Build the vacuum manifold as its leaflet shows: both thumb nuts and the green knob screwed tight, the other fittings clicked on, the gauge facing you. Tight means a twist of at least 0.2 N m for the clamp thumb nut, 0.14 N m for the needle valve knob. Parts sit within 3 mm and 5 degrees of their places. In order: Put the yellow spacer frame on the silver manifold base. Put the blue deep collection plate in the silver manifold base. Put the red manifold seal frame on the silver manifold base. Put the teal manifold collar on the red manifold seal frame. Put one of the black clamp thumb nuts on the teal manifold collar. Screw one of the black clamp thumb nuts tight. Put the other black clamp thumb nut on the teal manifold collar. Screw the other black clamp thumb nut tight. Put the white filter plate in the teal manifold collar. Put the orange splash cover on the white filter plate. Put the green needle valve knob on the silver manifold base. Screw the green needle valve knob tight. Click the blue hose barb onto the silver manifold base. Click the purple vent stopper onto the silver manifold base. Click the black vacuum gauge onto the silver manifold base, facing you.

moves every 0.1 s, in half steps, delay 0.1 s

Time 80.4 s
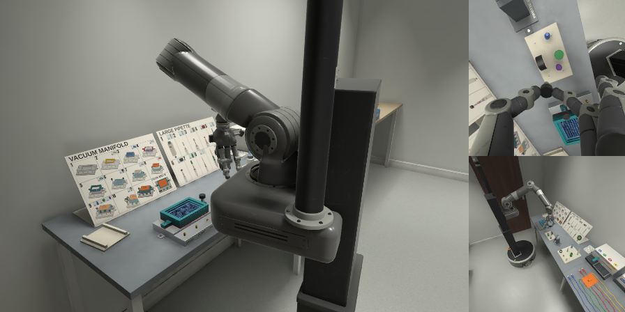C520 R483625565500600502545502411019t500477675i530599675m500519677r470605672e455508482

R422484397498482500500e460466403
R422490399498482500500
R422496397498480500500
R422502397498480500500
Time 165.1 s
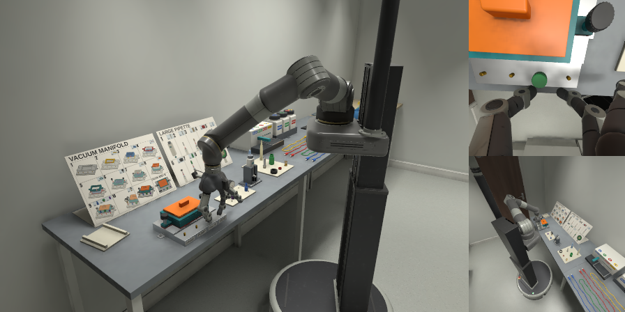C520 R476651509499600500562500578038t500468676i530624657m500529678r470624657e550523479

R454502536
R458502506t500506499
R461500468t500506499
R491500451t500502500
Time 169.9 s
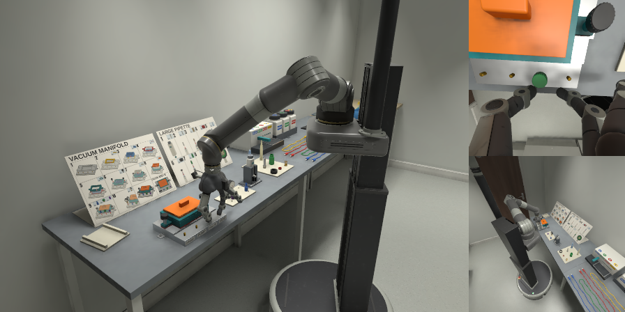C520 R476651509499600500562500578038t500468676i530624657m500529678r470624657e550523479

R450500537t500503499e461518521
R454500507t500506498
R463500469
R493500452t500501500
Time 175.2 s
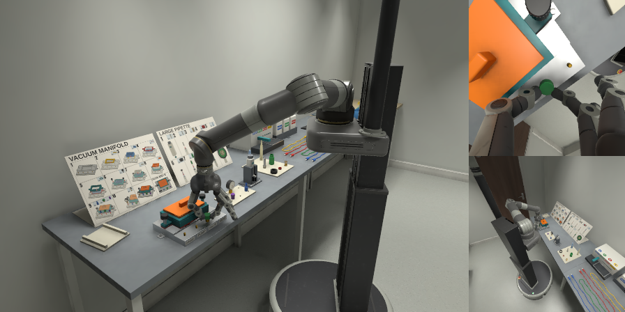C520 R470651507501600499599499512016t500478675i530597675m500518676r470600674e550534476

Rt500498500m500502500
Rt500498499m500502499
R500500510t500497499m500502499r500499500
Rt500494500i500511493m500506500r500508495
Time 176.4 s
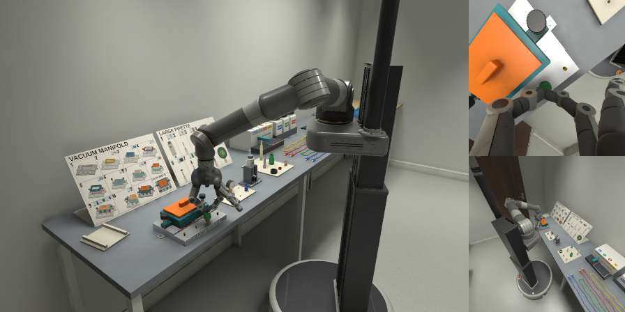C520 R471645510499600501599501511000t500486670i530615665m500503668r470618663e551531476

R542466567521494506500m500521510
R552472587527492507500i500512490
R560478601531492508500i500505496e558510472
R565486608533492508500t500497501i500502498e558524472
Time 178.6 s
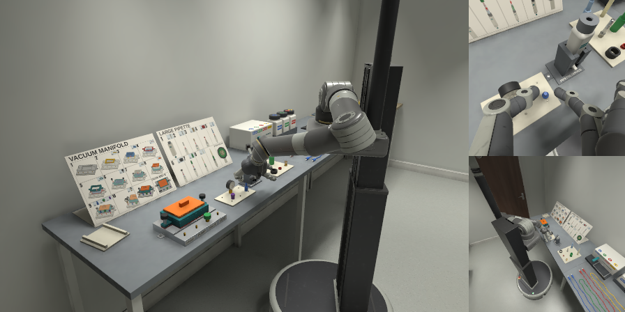C520 R512647580479575563595500531028t500474676i530625657m500525678r470625657e582560463

R498528500
R500536500
R502536500
R500528500
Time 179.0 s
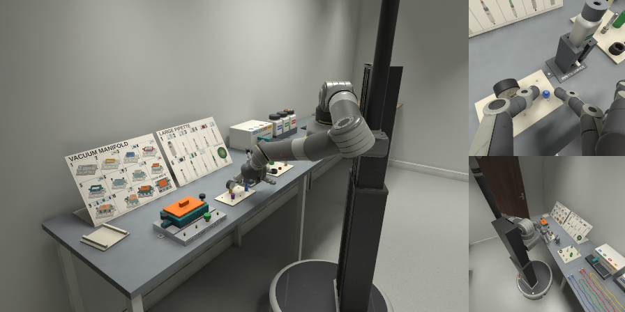C520 R511653580480574564595500531028t500474676i530625657m500525678r470625657e582564464

R500520500
R500512500
hold
hold
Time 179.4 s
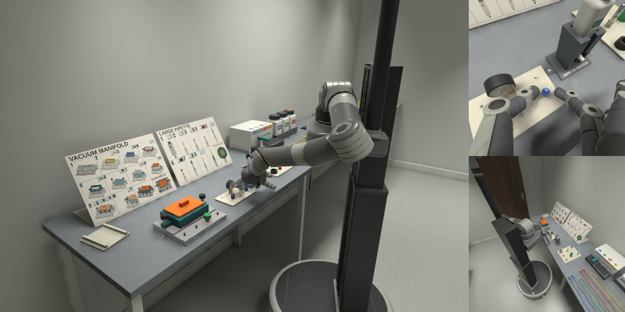C520 R511657580480574564595500531028t500474676i530625657m500525678r470625657e582568465

R500500500
hold
Rt500503501m500495500
Rt500504501m500494500
Rt500505500m500494500
Rt500506500m500494500
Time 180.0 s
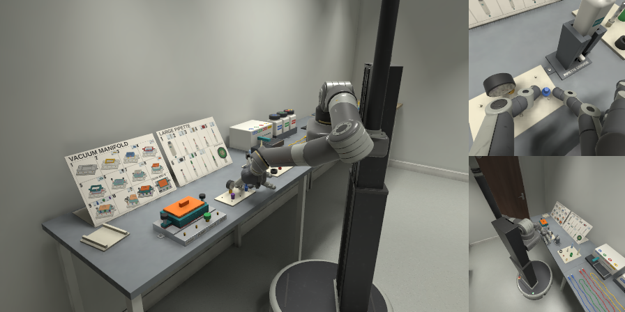C520 R511657580480574564595500531021t500476676i530625657m500520678r470625657e582568465

Rt500506500m500494500
Rt500506500m500494500
Rt500507497i500499501m500489495r500499500
Rt500520490i500494505m500469483r500496503
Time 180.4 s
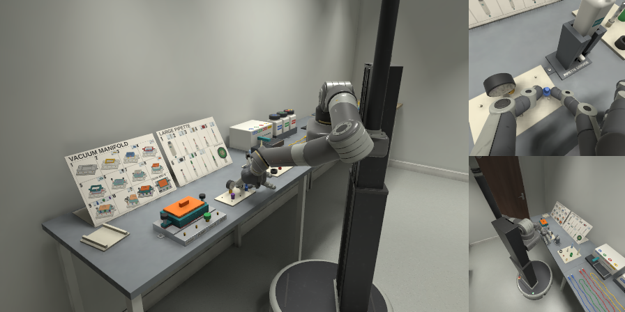C520 R511657580480574564595500531013t500480677i530625657m500517679r470625657e582568465

Rt500532482i500493506m500453468r500493506
Rt500535480i500492506m500450465r500492506
Ri500492506m500449465r500492506
Ri500492506r500492506
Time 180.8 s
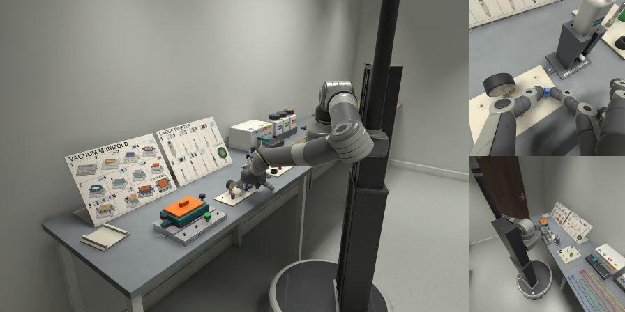C520 R511657580480574564595500531009t500483675i530617663m500515678r470616664e582568465

Ri500492505r500492505
Ri500492505r500492505
Ri500492505r500492505
R500498500i500492505r500492505
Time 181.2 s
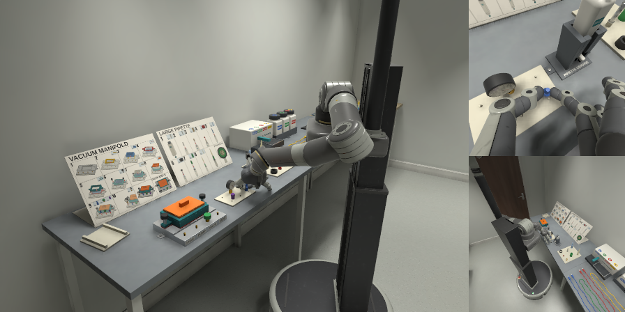C520 R511657580480574564595500531009t500483675i530607670m500515678r470607670e582568465

R500490500i500492505r500492504
R500478500i500494503m500449464r500493504
R494462491i500497501r500494503
R486450477e509458494
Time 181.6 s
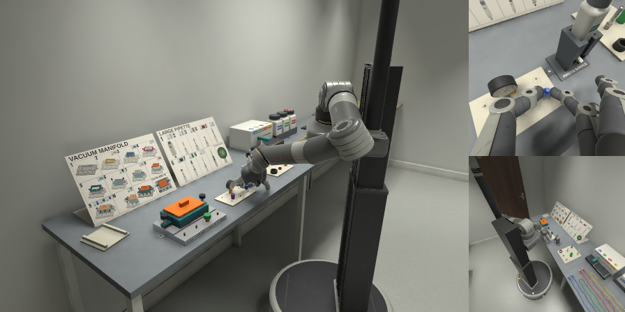C520 R511654580480574564595500531009t500483675i530598675m500515678r470598675e582566464

R471450452500498500500i500498501e522456492
R457456429e530468493
R446464408502498498500e536486495
R439470395e533500496
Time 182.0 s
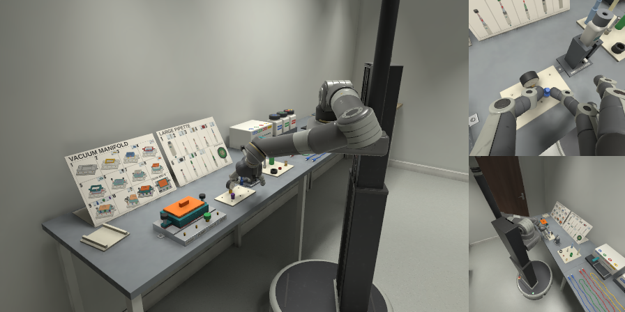C520 R504644568479574564595500532009t500483675i530596676m500515678r470595676e586557463

R434478390502498498500e518510499
R434486390e506516501
R432492387500498498500e496516501
R432496387500496498500
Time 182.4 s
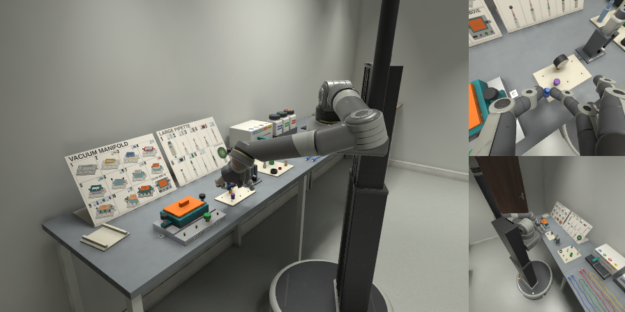C520 R489639543479574564595498533009t500483675i530595676m500515678r470595676e591558462

R434500390
R434506390500498500500
R435512392500496500500
R440518399
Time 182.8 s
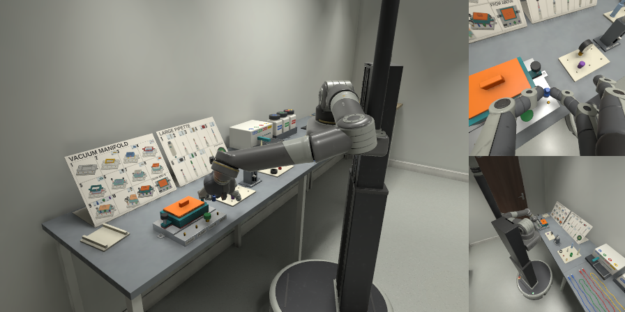C520 R474639518479573565594497534009t500483675i530595676m500515678r470595676e585562463

R448520413
R457524427498498500500
R466528445
R475530461498498500500
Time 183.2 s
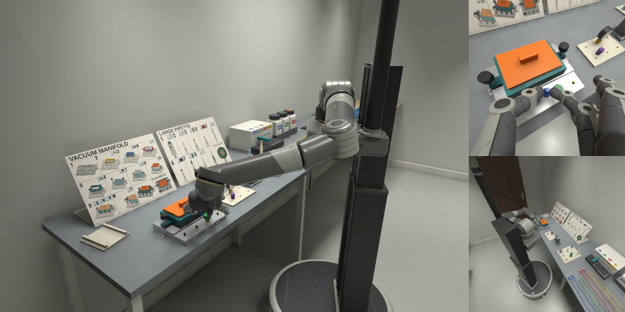C520 R464644500479573565594496535009t500483675i530595676m500515678r470595676e574566466

R486528479
R496522491500498500500
R498510498
hold
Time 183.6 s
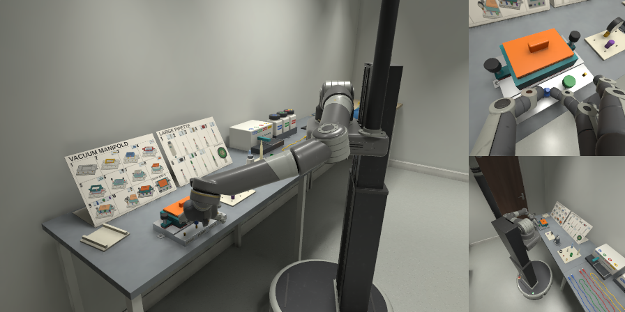C520 R461649496478573565593496536009t500483675i530595676m500515678r470595676e569570469

hold
hold
R500506502498500500500
R500510502496500499500
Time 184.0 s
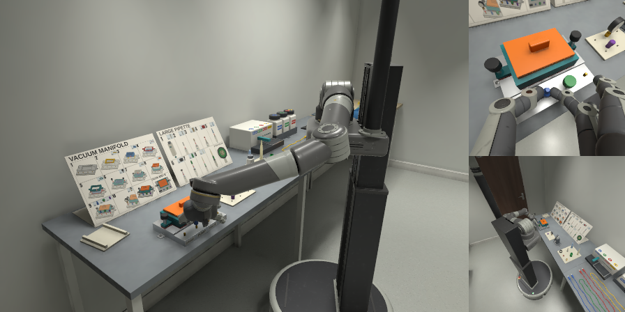C520 R461649496478573565593496536009t500483675i530595676m500515678r470595676e569570469

R500512502
R500512500
R500510500
R500510500
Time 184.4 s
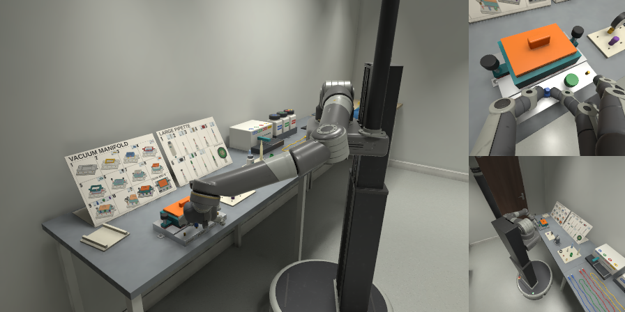C520 R461652496478574564593496536009t500483675i530595676m500515678r470595676e568571469

R500508502
hold
hold
R500508500
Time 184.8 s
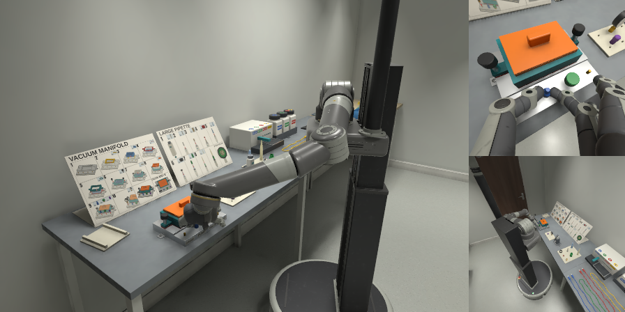C520 R461653496478574564593496536009t500483675i530595676m500515678r470595676e568571469

R500516500
R500516500
R500520502
R500522502
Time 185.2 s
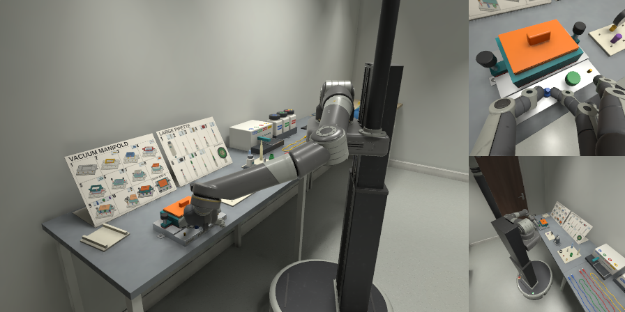C520 R461654496478574564593497536009t500483674i530595676m500515678r470595676e568572470

R500524502
R500526502
R500528502
R502530502
R502532500
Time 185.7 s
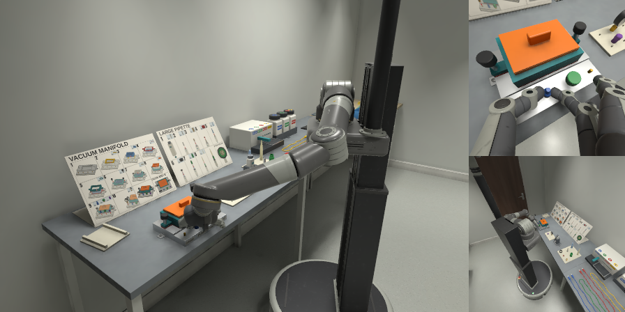C520 R461654496478573564593497536009t500484674i530595676m500516677r470595676e567573470

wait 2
R502530502
hold
R502528502
R502516502
R502504502
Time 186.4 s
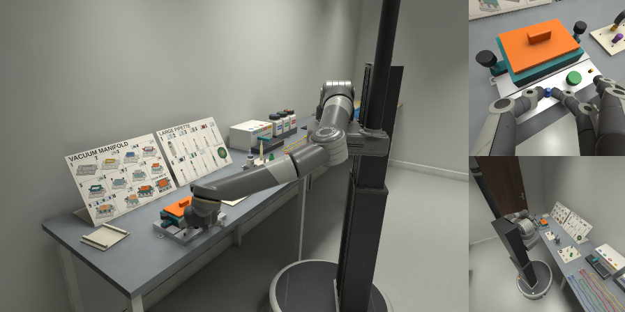C520 R461655496477573564593497536009t500484674i530595676m500516677r470595676e567573470

R502500502
R502496502
hold
hold
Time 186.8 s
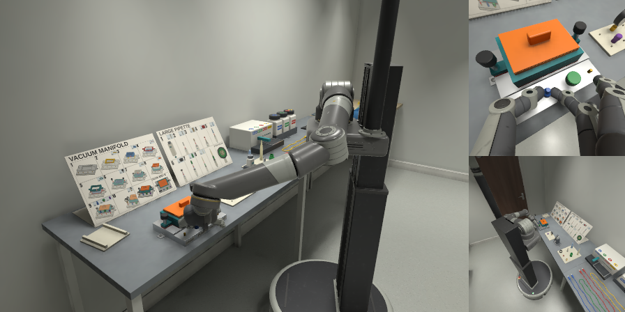C520 R461654496478574564593496536009t500484674i530595676m500516678r470595676e568572469

Rt500525487i500499500m500459476
Rt500509496i500499500m500485494
R500500500t500499500i500501500m500501500
Rt500498500i500501500m500502500
Rt500497500m500502500
Rt500496500m500503500
Rt500493501i500514492m500506500r500514492
